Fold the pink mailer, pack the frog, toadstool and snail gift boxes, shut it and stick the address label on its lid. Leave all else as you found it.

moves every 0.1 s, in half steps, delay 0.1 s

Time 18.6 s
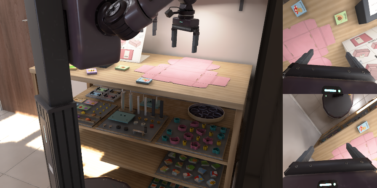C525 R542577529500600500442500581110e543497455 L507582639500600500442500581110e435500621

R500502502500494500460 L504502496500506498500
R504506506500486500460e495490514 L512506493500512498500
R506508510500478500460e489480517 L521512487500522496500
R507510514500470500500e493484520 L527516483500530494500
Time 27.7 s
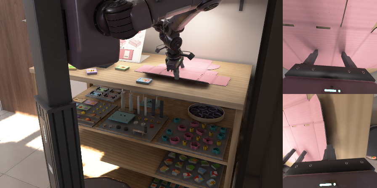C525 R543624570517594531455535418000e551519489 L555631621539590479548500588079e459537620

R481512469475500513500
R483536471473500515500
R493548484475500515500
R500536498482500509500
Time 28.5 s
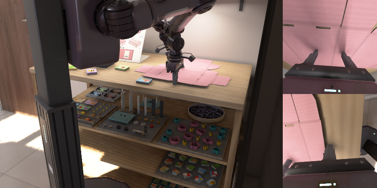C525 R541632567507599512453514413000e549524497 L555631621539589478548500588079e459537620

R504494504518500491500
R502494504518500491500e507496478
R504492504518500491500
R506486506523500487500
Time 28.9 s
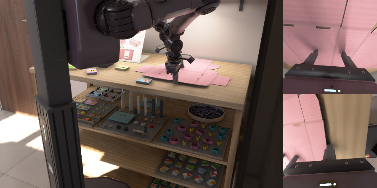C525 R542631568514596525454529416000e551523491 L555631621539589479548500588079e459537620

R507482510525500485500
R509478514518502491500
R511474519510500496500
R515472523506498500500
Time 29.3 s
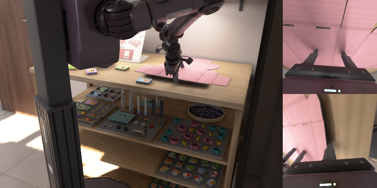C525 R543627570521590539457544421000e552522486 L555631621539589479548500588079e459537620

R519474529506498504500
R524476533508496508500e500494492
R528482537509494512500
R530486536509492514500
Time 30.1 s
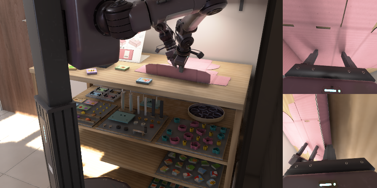C525 R552620583501586550458546422000e554525482 L555631621540589479548500588079e459537620

R532518536513492513500
R529528529510494506500
R523532527506498500500
R515532519e495522530
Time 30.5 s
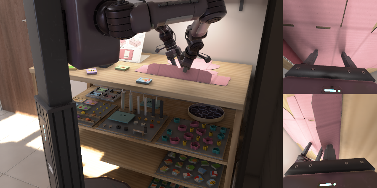C525 R557624591492582557459549423000e554532485 L555631621540589479548500588079e459537620

R513528513e495514524
R498500496498500500500e500500500 L504500502500500500500
R498498496e502504492
Re500506502
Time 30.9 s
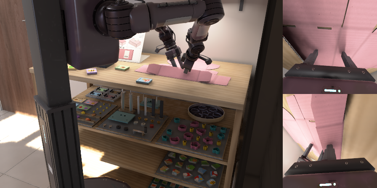C525 R558624591492581558459550424000e554532485 L556631621539589478548500588080e459537620

hold
hold
hold
R502512498500498500500 L496508498
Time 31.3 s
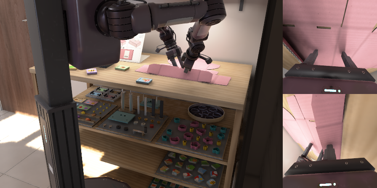C525 R558624592492581558459550424000e554531485 L556631621539589478548500588080e459537620

R506520500500496500500 L496516498
R508528504
R510534506
hold
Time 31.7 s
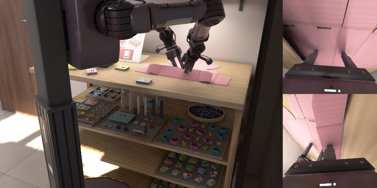C525 R558625592491580559461552424000e554533486 L556631621540589478548500588079e459538620

R508530502
hold
hold
hold
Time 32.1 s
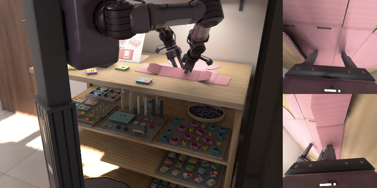C525 R559626593491580559461552424000e554534486 L556631621540589478548500588079e460538620

hold
hold
hold
hold
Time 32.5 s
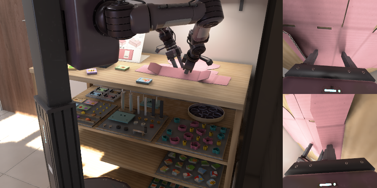C525 R559626593491580559461551424000e554534487 L556631621540589478548500588079e459538620

hold
R503506484488504499500
R500492466480506497540
R494480452476508493540
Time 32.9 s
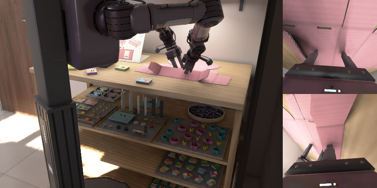C525 R559625591492583555460548422000e554531486 L556631621540589478548500588079e459538620

R491474441476510491540 L496516500
R491480437479510489540e494454492
R493494434481508487540
R493508432487506489528
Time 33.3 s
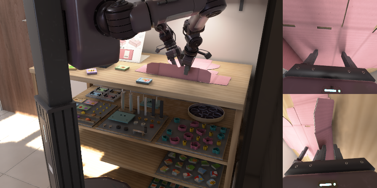C525 R557621579502591541457538418039e553521483 L556631621540589478548500588079e459537620

R493518430492504492500
R493522430496502494500e510516450
R497522432498502496500e513536437
R513520443e509536444
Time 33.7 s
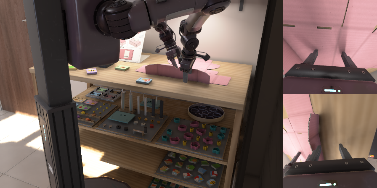C525 R556625563509593537457537417060e555524470 L556631621540589478548500588079e459537620

R530516457498500498500e504524460
R547512476e501510478
R560508493
R566504507
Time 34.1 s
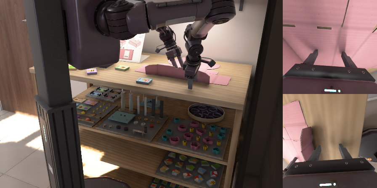C525 R564628555510593536458537417060e555527464 L556631621540589478548500588079e459538620

R561502521
R550502539
R538502550498500500500
R519498559492500504500
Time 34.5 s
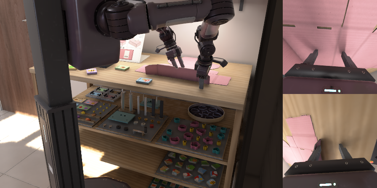C525 R577629561510593536457536417060e556529473 L556631621540589478548500588079e459538620

R501498560486500507500
R481494559480500509500
R463490552473500513500
R448486539471500515500e455490610
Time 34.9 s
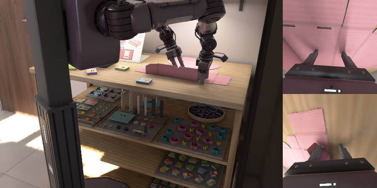C525 R576628573504597523456523413060e551530495 L556631621540589478548500588079e459538620

R439484525471500513500e451492596
R443484517477500511500
R455490512486500507500
R476496505494500504500
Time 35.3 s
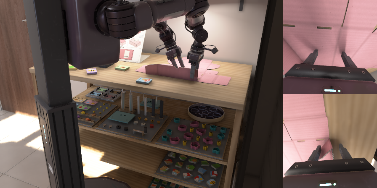C525 R564624579494600505454502411060e542528510 L556631621540589478548500588079e459537620

hold
hold
R500500496500500500494
hold
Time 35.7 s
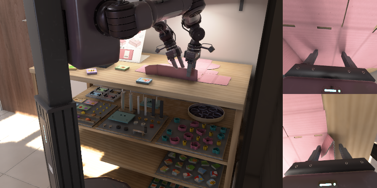C525 R562624580493600503454500411060e542528511 L556631621540589478548500588079e459537620

R500500498
hold
hold
R500500498500500500494
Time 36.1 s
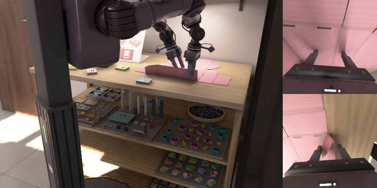C525 R562624580493600503454500411054e542528511 L556631621540589478548500588079e459537620

hold
R500500498500500500494
hold
R500500498500500500494
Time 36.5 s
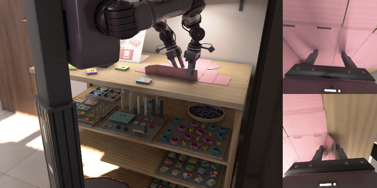C525 R562624580494600503454500411042e542528511 L556631621540589478548500588079e459537620

hold
R498500498500500500494
hold
R500500498500500500494
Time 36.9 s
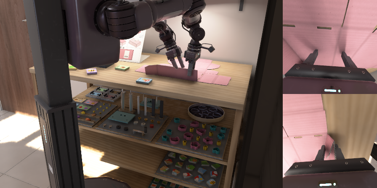C525 R562624580494600503454500411031e542528510 L556631621540589478548500588079e459537620

hold
R500500498500500500494
hold
R500500500498500500494
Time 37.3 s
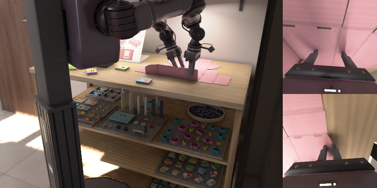C525 R562624580494600503454500411019e542528510 L556631621540589478548500588079e459537620

hold
R498502496500500500495
hold
R496500492498500502496
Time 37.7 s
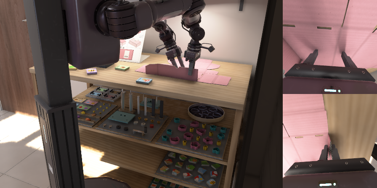C525 R563624581495600504454501411012e542528510 L556631621540589478548500588080e459537620

hold
hold
R496500490496498502497
R496500490496498504497
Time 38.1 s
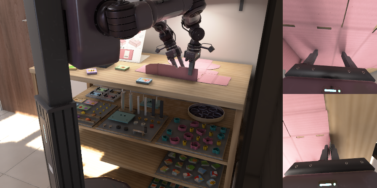C525 R563624581495600505453502412010e543528510 L556631621540589478549500587080e459537620

R496500490496498504497
hold
hold
L490488498502498502494
L478460495504496506500
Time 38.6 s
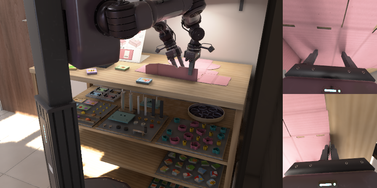C525 R562624581495600505453501412009e542528510 L555631621540589478549500587080e458536621

L460438490507496510500
R494500492 L439438483509500516500
R487500483500504500500 L425442476509504518494
R481500477500508500500 L421446472509508518500e476442501
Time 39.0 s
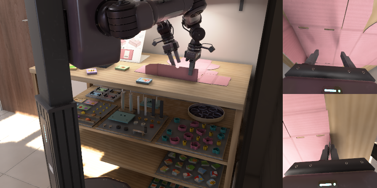C525 R562624580494600503454500411009e543527509 L545619618531593483548500588068e450525624

R475500471498512500500 L420456462509512518494
R472500467498514502500 L420466452509514516500
R470500464500514502500 L419478442509516514500
R466500464500516500500 L417488434507516512500
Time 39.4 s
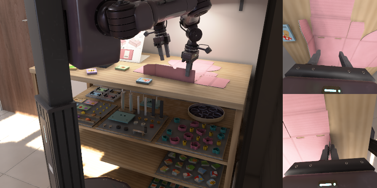C525 R557624574494600503445500416009e548527501 L528610610519598488555499583062e443515625

R462500462500516500497 L415494428506518510500e476480503
R462500460500516502500 L413498430506518508500e478482501
R462500460500518502500 L409500433506518508497e478488503
R462500462500518500500 L409502437506518508497e480492503
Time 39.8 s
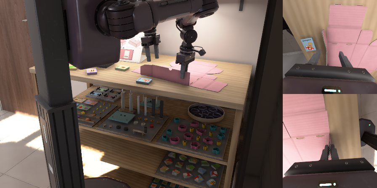C525 R549624566495600505435500424009e551527492 L509609595511599492566499575062e436511626

R464500466500518500500 L416508450506518508500e484496503
R466500466500516502500 L430520461504518506500e492502504
R468500468500514502500 L451538476502516504500
R469500472500514502500 L473552489502514502500
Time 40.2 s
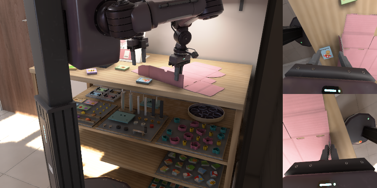C525 R541624558496600505425500434009e553527486 L492613585505600494576500565059e433512627

R473498477500512502500e500498492 L488554505502512500500
R479498481500510502500 L499546522500510500500
R489498489 L512524541e491530512
R494500496 L523506555e490524509
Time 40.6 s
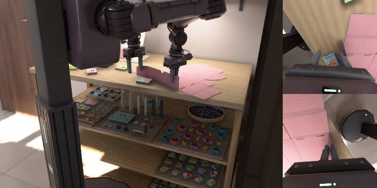C525 R536624554496600506420500440009e554527483 L490623588505600495581499559059e434518629

L540504550
L554504537
L565504513
R500500496500498500504 L567502489
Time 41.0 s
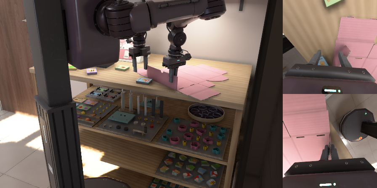C525 R535624554495600506419500442009e554527483 L500624597505600494581500558058e439520628

L556502463
L543500446
L531498445e549500474
L520496455
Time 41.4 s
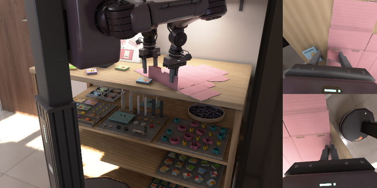C525 R536624554495600506419500441009e554527483 L512624589504600494581500559059e451520623

L509498474
L500498490
hold
L498498500500500500494
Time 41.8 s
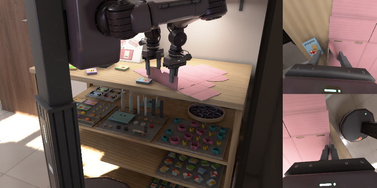C525 R536624554495600506420500441009e554527483 L514624584504600495581500559059e454520621

hold
hold
L498500498500502500494
hold
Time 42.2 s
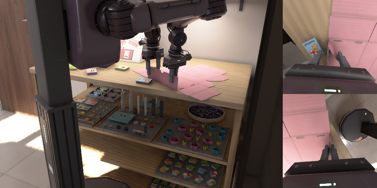C525 R536624554495600506420500441009e554527483 L514624584504600495581500559049e454520621

L496500498500500500494
hold
L498498500500500500494
hold
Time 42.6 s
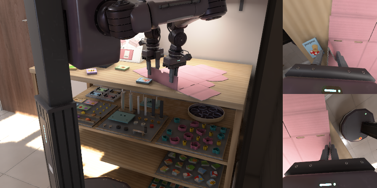C525 R536624554495600506420500440009e554527483 L514624584504600495581500558038e454520621

L498498500500500500494
hold
L498500498500500500494
hold
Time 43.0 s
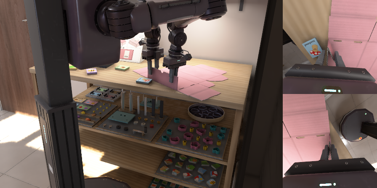C525 R536624554495600506420500440009e554527483 L514624584504600495581500558026e454520621

L498498498500500500494
hold
L498498498500500500494
hold
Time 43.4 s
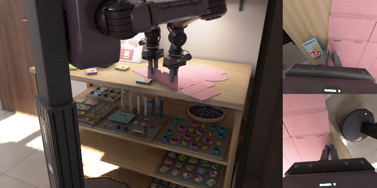C525 R536624554495600506419500441009e554527483 L514624584504600494581500558014e454520621

L498500500500500498495
hold
L500498500500500500497
hold
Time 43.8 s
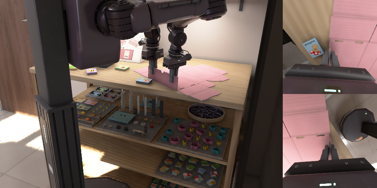C525 R536624554496600506419500441009e554527483 L514624584504600495581500559009e454520621

L500500498500500500497
hold
hold
R496498498498498500540 L498498500500502500540
R496498498498498500540 L498498500500502500540
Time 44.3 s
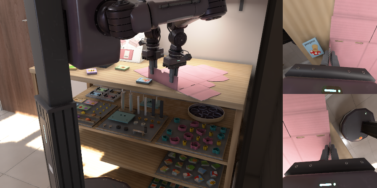C525 R536624554495600506419500441009e554527483 L514624584504600494581500559009e454520621

R498498498500496500540 L498498498500500498540
R498500498500498500540 L498500498500500498540
R500500498500500500531 L498500498500502500540
L498500500500500500533
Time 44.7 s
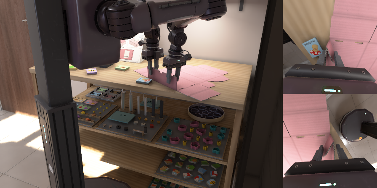C525 R536624554495600506420500441049e554527483 L514624584504600494581500558042e453521622

R498498500 L498498500500500500500
hold
L498498498
hold
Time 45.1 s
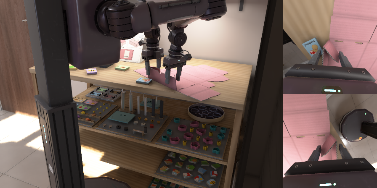C525 R536624554495600506420499441060e554527483 L514624584504600494581500558060e453521622

hold
hold
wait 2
R498500494 L492500506
R497500486 L481500515
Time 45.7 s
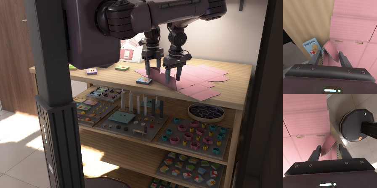C525 R536624554495600506420499441060e554527483 L513624585504600494581500558060e453521622

R501498480500502500500 L475498529
R511498481 L474498543
R521498483 L472498549502498500500
R525500481 L466494542502496502500e463490514
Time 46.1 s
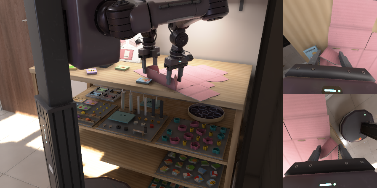C525 R538624550495600506419499441060e555527478 L508624593504600495581500559060e445520626

R525500479 L476486537502488502500
R521498475 L500474536504474504500
R515498471 L518468535506470506500
R512500469 L523470529506478506500
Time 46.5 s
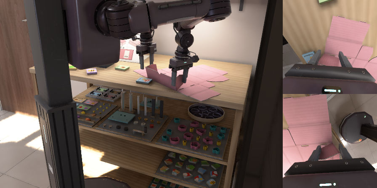C525 R543624545495600506419499441060e555527472 L507619602502600498570500571060e442518626

R511498471500498498460 L521476525504492504500
R511496479498492498460 L519484519504506502500
R511496487498486498460 L515490513502520500500
R514496493498484498500 L514494509500532500500
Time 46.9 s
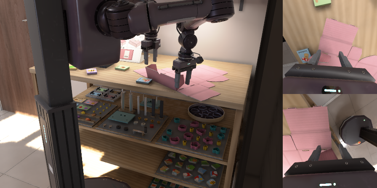C525 R546624540496600505423500437048e555527468 L512615606500600500573500569060e445516624

R516496495498482498460 L514496507500536500500e519488487
R518496495496480498466 L514496505502538500500
R518496497496480496500 L514494505502538498500
R516496499498480496500 L514496507500536498500
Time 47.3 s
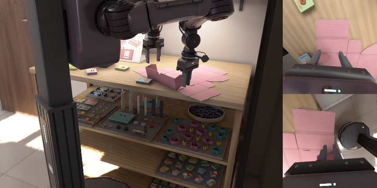C525 R550623539497600502433500426011e555525469 L515615608500600500589500545060e448513622

R516496499500480498500e498488510 L512496507500536500500
R516496499498480498500 L512496507500538500500
R518496499498482498500 L514496507500538500500e514508495
R518498501498482498500 L514496505500536500500e514514497
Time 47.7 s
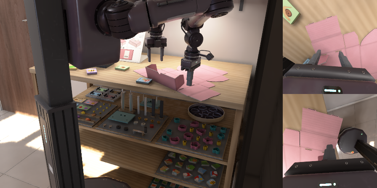C525 R554623539499600501445500417000e555523471 L518614610500600500599500517060e451513620

R516498503500480498500 L512496505500536500500e516506493
R516498503500480498500 L512496505500538500500e519496487
R518500503500480500500 L514496505500538500500e517500489
R520500505500480500500 L514496507500536500500e514514497
